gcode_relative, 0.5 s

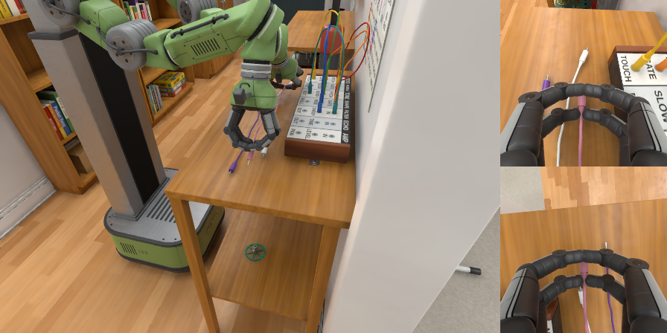R 528 -306 824, -2 -31 -95, -100 6 0, 0, tips 19 -5 131, 18 4 131, -18 9 131, -18 -8 131. L 530 128 804, 5 70 -72, 100 -4 3, 0, tips 18 5 131, 18 -4 132, -18 -11 131, -18 6 131. Base. Camera 687 -801 1183, -25 75 -61, 96 28 -4

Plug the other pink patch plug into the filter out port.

T1 G91 G1 X-2.1 Y10.8 Z2.6 A1.6 B0.2 C-4.7 S0.0
T2 G91 G1 X-2.5 Y9.3 Z13.4 A-14.4 B0.4 C6.9 S0.0
